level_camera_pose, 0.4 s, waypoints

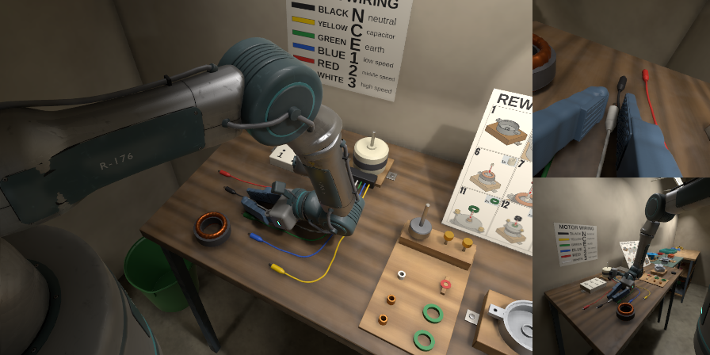R -91 713 623, -78 35 53, 54 -6 84, 16. Camera 1557, -6 72 69, 100 8 0
R477678406422535553554494584016

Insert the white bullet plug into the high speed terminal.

R476678405414535538538494592016
